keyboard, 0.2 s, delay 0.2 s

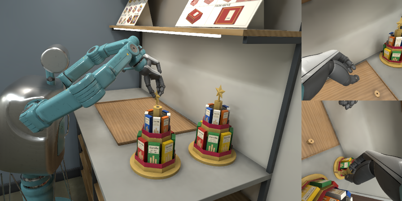R 35 289 945, 24 91 -34, 83 0 56, 6, tips 15 34 125, 21 56 125, 4 54 126. L 30 266 1195, 16 93 -32, -90 0 -44, 18, tips 16 -30 124, 21 -63 125, 4 -63 126. Base. Camera 568, 1 32 95, 100 -3 0

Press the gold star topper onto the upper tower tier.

R> r26 s34 q2 x6 thumb 0 2 -1 index 0 -1 0 middle 0 -1 0
